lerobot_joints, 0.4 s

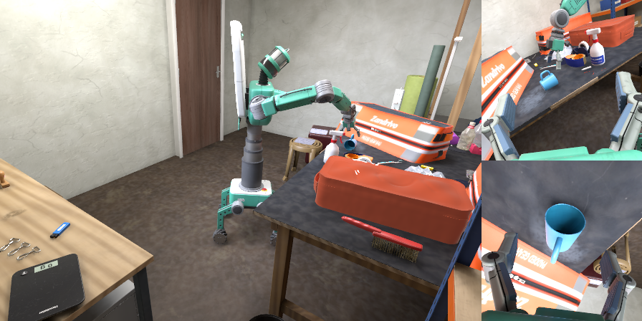R joints 114 11 48 77 -58 -36 -10, 660 -52 88, 33 32 -89, -84 53 -12, 101. L joints 125 99 45 139 -16 -18 89, 385 265 215, 50 -86 -7, -86 -50 -8, 116. Torso joints 222. Base. Camera -35 -1927 685, -2 91 -41, 100 4 4
{"right_j1.pos": 113.6, "right_j2.pos": 11.2, "right_j3.pos": 47.9, "right_j4.pos": 76.6, "right_j5.pos": -58.0, "right_j6.pos": -35.5, "right_j7.pos": -9.7, "right_grip.pos": 87, "left_j1.pos": 124.8, "left_j2.pos": 99.1, "left_j3.pos": 45.4, "left_j4.pos": 138.9, "left_j5.pos": -15.8, "left_j6.pos": -17.7, "left_j7.pos": 88.6, "left_grip.pos": 100, "t1.pos": 221.8, "forward.pos": 0.0, "left.pos": 0.0, "turn_left.pos": 0.0}

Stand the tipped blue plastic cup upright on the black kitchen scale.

{"right_j1.pos": 109.1, "right_j2.pos": 7.8, "right_j3.pos": 47.4, "right_j4.pos": 71.4, "right_j5.pos": -57.8, "right_j6.pos": -34.2, "right_j7.pos": -10.7, "right_grip.pos": 87, "left_j1.pos": 124.8, "left_j2.pos": 99.1, "left_j3.pos": 45.5, "left_j4.pos": 138.9, "left_j5.pos": -15.8, "left_j6.pos": -17.7, "left_j7.pos": 88.6, "left_grip.pos": 100, "t1.pos": 221.7, "forward.pos": 0.0, "left.pos": 0.0, "turn_left.pos": 0.0}
